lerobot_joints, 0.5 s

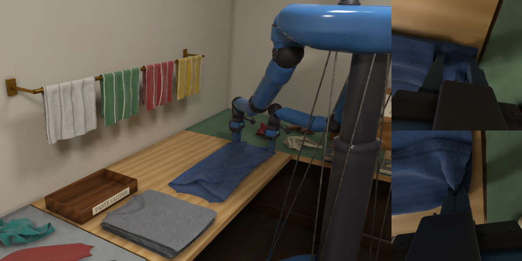R joints -28 10 86 0 -97 -7, 449 -15 16, 0 0 -100, 57 -82 0, 5. L joints -12 38 43 0 -81 47, 630 102 18, 1 0 -100, 58 -82 0, 40. Torso joints 726. Base. Camera -1092 1085 769, 87 -37 -33, -38 -92 2
{"right_j1.pos": -28.3, "right_j2.pos": 10.3, "right_j3.pos": 86.3, "right_j4.pos": 0.2, "right_j5.pos": -96.6, "right_j6.pos": -6.7, "right_grip.pos": 5, "left_j1.pos": -11.8, "left_j2.pos": 37.9, "left_j3.pos": 43.2, "left_j4.pos": -0.3, "left_j5.pos": -80.6, "left_j6.pos": 47.0, "left_grip.pos": 42, "t1.pos": 726.2, "forward.pos": 0.0, "left.pos": 0.0, "turn_left.pos": 0.0}

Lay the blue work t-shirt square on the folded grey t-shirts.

{"right_j1.pos": -28.3, "right_j2.pos": 10.3, "right_j3.pos": 85.5, "right_j4.pos": 0.2, "right_j5.pos": -96.0, "right_j6.pos": -6.7, "right_grip.pos": 6, "left_j1.pos": -13.4, "left_j2.pos": 39.3, "left_j3.pos": 42.7, "left_j4.pos": -5.4, "left_j5.pos": -81.3, "left_j6.pos": 48.7, "left_grip.pos": 43, "t1.pos": 725.9, "forward.pos": 0.0, "left.pos": 0.0, "turn_left.pos": 0.0}
